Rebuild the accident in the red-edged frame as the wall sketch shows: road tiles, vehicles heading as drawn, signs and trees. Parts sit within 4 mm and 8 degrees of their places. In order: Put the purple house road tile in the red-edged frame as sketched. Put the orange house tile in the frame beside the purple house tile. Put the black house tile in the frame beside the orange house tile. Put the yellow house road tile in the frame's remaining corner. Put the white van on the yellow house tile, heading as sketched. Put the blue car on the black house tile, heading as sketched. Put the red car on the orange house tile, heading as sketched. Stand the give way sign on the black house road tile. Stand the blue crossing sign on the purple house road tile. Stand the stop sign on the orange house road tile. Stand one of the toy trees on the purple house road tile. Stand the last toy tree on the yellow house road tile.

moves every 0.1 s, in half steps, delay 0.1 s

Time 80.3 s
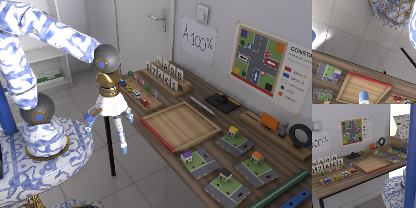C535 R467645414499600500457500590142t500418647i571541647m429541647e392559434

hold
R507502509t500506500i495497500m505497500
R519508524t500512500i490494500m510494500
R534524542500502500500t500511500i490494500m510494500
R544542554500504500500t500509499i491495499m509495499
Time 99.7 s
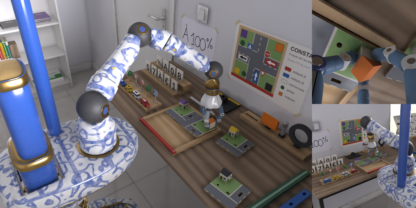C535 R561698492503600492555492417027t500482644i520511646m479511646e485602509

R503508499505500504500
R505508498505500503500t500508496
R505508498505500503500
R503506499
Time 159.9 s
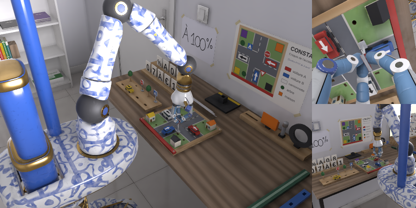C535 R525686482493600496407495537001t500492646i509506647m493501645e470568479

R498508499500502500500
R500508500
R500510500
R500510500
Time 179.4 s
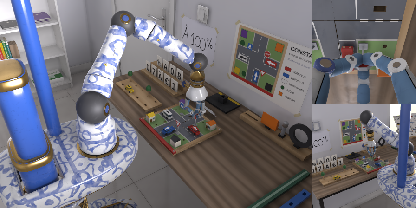C535 R545690496504600495600496504002t500491645i506501645m490505646e470591509

Rt500499500i501500500m499500500
Rt500498499i501501499m499501499
Rt500498499i502501499m499501499
Rt500498500i502502500m498501500
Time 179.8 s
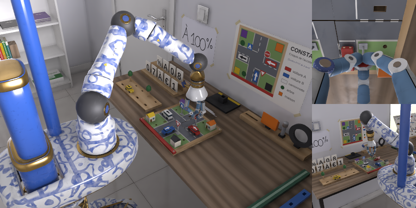C535 R545690496504600495600496504006t500489645i507502645m488506646e470591509

Rt500491501i511507501m493504500
Rt500490501i510508501m493504500
Rt500493501m495503500
Rt500497501i504504501
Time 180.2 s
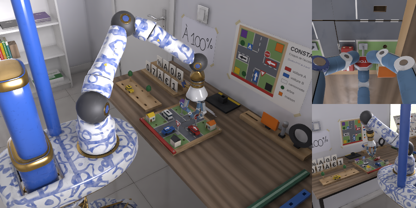C535 R545690496504600495600496504023t500480646i516508646m482510646e470591509

R500490500t500495501i505504501m496503500
R500468500t500490501i509506501m492505501e490492498
R488452512500498500500t500490500i509505500m492505500e473484496
R463452540502494501500e451478496
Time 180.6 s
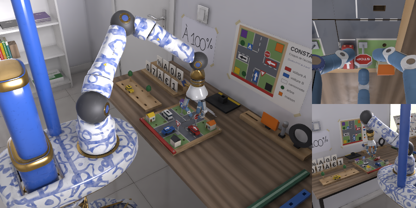C535 R545686496504600495600496504038t500472647i523514647m476513647e468589508

R442460566502490501500e436478499
R432474578501490503500e432484503
R429484584501490503500e434490504
R426492585501488503500e438496504
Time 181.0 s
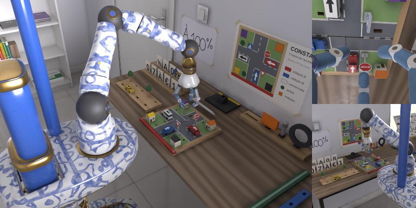C535 R533679510504600496599497510047t500468646i527516646m472516646e454586509

R426494585503488504500e442498501
R426496585503490504500e446500501
R426498585503490504500e450504503
R429500584503488504500e454508503
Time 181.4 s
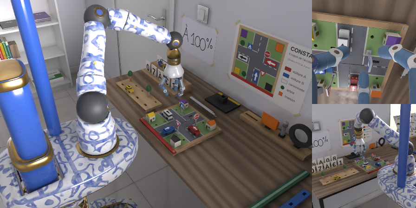C535 R518677528502600498598498518048t500468646i528516646m472516646e442586509

R427502583503488504500e458510504
R427504583502490501500e462512506
R430506582502490501500e465514508
R434510577503490504500e473520509
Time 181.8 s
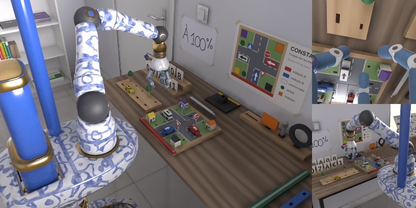C535 R503678546502600499597499526048t500468646i528516646m472516646e433589511

R446516563503492504500e480520510
R463522540502494501500
R482522520502496501500
R494512508
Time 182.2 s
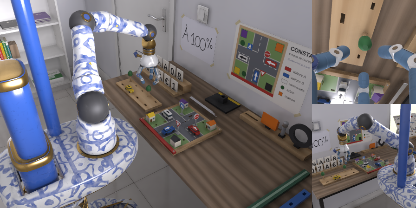C535 R493682557501600499595500531048t500468646i528516646m472516646e430593513

hold
hold
hold
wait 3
R503500499
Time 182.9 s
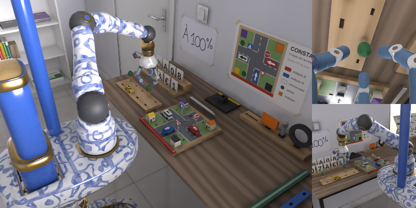C535 R493683558500600500595500532048t500468646i528516646m472516646e430593513

hold
hold
hold
R500514500t500504500i496498500m504498500
R500530500
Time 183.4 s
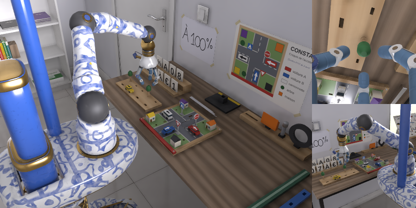C535 R493683558500600500595500532048t500468646i528516646m472516646e430593513

R500538500t500504500m504498500
R500536500t500504500i496498500m504498500
R500528500t500504500m504498500
R500518500t500504500i496498500m504498500
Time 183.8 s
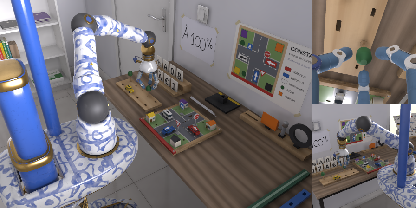C535 R493691558500600500595500532037t500474646i523513646m477513646e431596515

R501508498t500504500i496498500m504498500
Rt500504500i496498500m504498500
R500500500t500504500i496498500m504498500
Rt500504500i496498500m504498500
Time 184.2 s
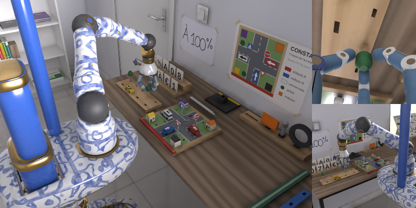C535 R493692558500600500595500532027t500479646i519511646m482511646e431596516

Rt500504500i496498500m504498500
Rt500499500i500499500m501500500
Rt500504498i494496497m507496497
Rt500509495i488493493m512493493
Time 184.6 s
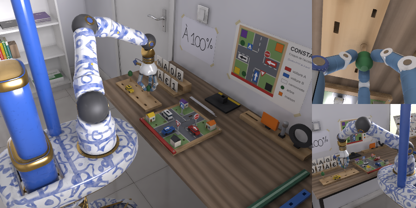C535 R493692558500600500595500532023t500480647i517510647m484510647e431596516

Rt500513494i484491491m516491491
hold
R500496500
R500492500
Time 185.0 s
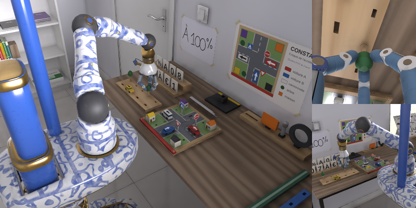C535 R493692558500600500595500532020t500482646i516509646m485509646e431596516

R500486500m514491492
R500482500e495498497
R501484498
hold
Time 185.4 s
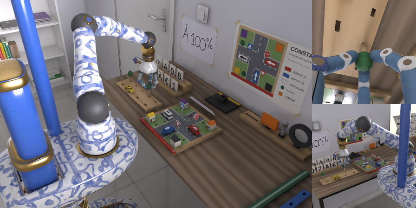C535 R493689558500600500595500532020t500482646i516509646m485509646e431596515

R500498500
hold
hold
hold
R512492488500498500500
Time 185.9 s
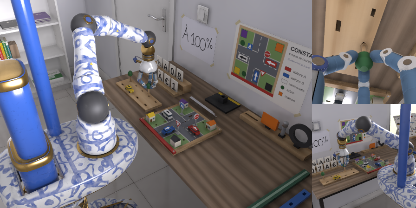C535 R493689558500600500595500532020t500482646i516509646m485509646e431596515

R528484474500496500500
R548484454500492500500
R563488442500488500500
R570494436498484499500e543484494
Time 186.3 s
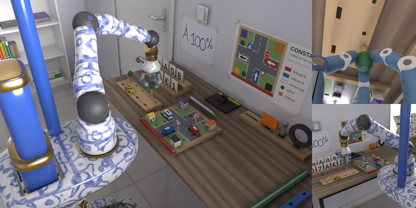C535 R500686551500600500593500536020t500482646i516509646m485509646e436591513

R570496436498484499500e544490496
R571498434500486500500e548490496
R571498434500486500500
R569502435498486499500
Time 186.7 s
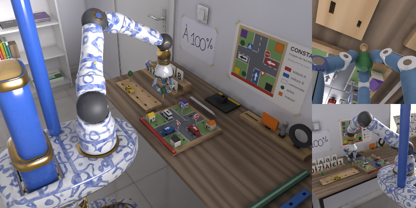C535 R515686537500600500589500546020t500482646i516509646m485509646e447589512

R562506443498486499500
R544512459500490500500
R526514477
R511510490
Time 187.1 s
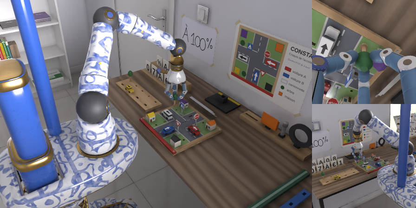C535 R526688527500600500585500553020t500482646i516509646m485509646e456588511

hold
hold
hold
hold
hold
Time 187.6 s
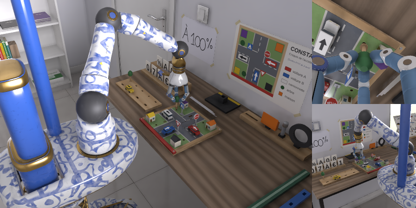C535 R527688526500600500585500553020t500482646i516509646m485509646e456589511

R500502500
R500506500
R500508500
R500508500
R501508498e497508505
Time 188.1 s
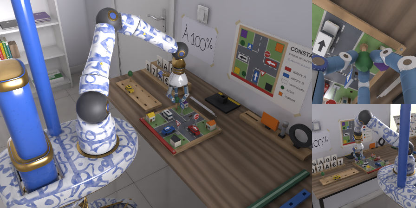C535 R527690526500600500585500553020t500482646i516509646m485509646e456589511

R501510498
R500510500
R500506500
hold
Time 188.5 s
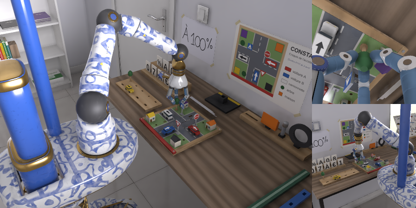C535 R527692526500600500585500553020t500482646i516509646m485509646e456591512

hold
R500500500t500508497i489494495m511494495
R500502500t500502499i497498499m503498499
Rt500499500i501500500m499500500
Rt500499500i501501500m499501500
Rt500498500i502501500m498501500
Rt500498500i502501500m498501500
Rt500493500i505503500m493504500
Rt500492500i507504500m492505500
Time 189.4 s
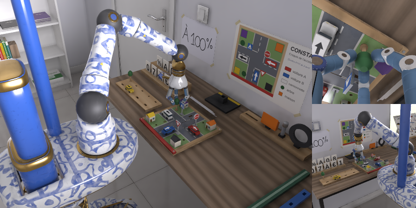C535 R527692526500600500585500553026t500478646i519511646m482510646e456591512

hold
hold
R500476500
R496452505t500497500i503502500m497502500
